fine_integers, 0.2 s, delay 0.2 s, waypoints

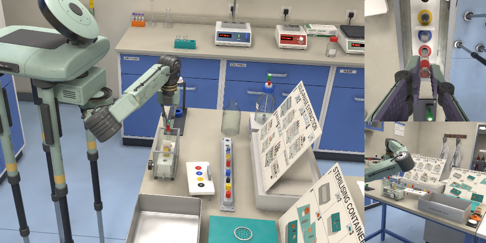R 519 46 185, 0 0 -100, -98 -21 0, 13. Base. Camera 992 -1361 1026, -25 84 -49, 95 30 3
51903,4600,18531,24446,-19685,50,1340,0,0,0

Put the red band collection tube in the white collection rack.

51861,4571,17129,24385,-19791,-24,808,-7,26,1
